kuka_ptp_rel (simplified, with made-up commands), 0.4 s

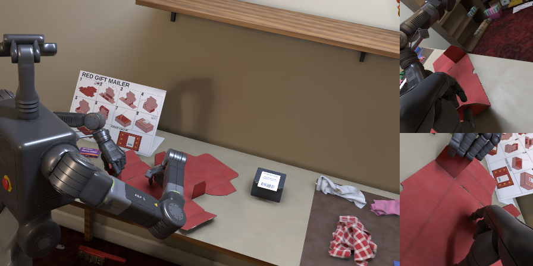R joints 52 22 -59 82 68 -65 -43, 493 -16 15, 14 -5 -99, 7 100 -4, 72, tips 15 -13 123, 15 105 123, 6 44 74, -10 40 66, -21 39 59. L joints 36 50 -50 113 83 -61 -46, 370 122 48, 10 -10 -99, -2 99 -10, 5, tips 17 -32 106, 18 -61 108, 6 -43 71, -10 -40 66, -22 -39 60. Torso joints 320. Base. Camera -494 -1154 1114, 63 61 -48, 74 -67 12

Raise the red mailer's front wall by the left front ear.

R: PTP_REL {A1 -0.76, A2 -0.26, A3 -0.24, A4 -1.20, A5 -0.17, A6 1.08, A7 -1.09}
R: GRIP(71.7)
L: PTP_REL {A1 0.05, A2 0.03, A3 0.04, A4 0.01, A5 0.06, A6 -0.06, A7 0.00}
L: GRIP(4.1)
L: SET_thumb({thumb_x -0.1, thumb_y 2.3, thumb_z 0.2})
L: SET_index({index_x 1.7, index_y 5.9, index_z 0.3})
SET_base({forward -0.1, left -0.1, turn_left -0.05})
